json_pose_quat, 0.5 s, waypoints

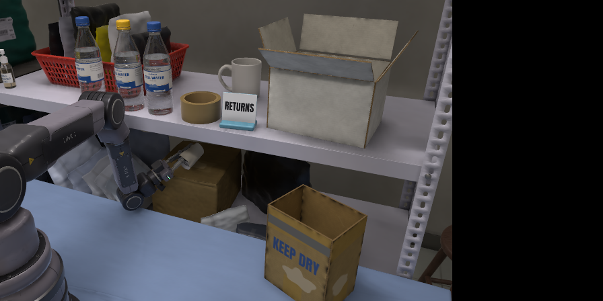R 417 378 136, 88 8 48, -23 93 28, 1. Camera 144 -581 640, 33 83 -45, 93 -37 0
{"arm": {"position": [0.417, 0.378, 0.136], "rotation": [0.842, 0.059, 0.508, 0.174], "gripper": 0.001}}

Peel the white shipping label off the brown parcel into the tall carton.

{"arm": {"position": [0.412, 0.360, 0.139], "rotation": [0.816, 0.011, 0.551, 0.173], "gripper": 0.000}}
